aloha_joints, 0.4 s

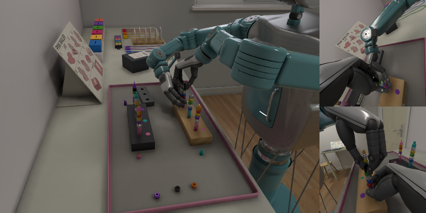R joints 78 44 -77 94 127 -62 -13, 436 -78 64, -65 35 -67, 48 88 0, 6, tips 15 37 124, 23 56 125, 7 60 125. L joints 116 11 -95 116 64 -71 76, 437 -74 136, 0 1 -100, -82 58 0, 4, tips 14 -37 123, 24 -59 126, 7 -53 123. Torso joints 203. Base. Camera 686 693 547, -17 -83 -54, -98 18 3
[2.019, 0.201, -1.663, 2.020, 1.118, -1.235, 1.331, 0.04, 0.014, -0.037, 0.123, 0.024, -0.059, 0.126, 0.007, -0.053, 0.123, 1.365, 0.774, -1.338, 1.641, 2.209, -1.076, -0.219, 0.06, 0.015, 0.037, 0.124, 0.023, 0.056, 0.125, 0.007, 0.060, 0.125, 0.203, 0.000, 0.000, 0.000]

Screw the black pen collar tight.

[1.912, 0.318, -1.593, 1.854, 1.567, -0.919, 0.197, 0.00, 0.018, -0.049, 0.119, 0.022, -0.049, 0.122, 0.006, -0.051, 0.122, 1.365, 0.772, -1.338, 1.638, 2.210, -1.077, -0.218, 0.00, 0.017, 0.051, 0.119, 0.022, 0.052, 0.123, 0.006, 0.052, 0.122, 0.203, 0.000, 0.000, 0.000]
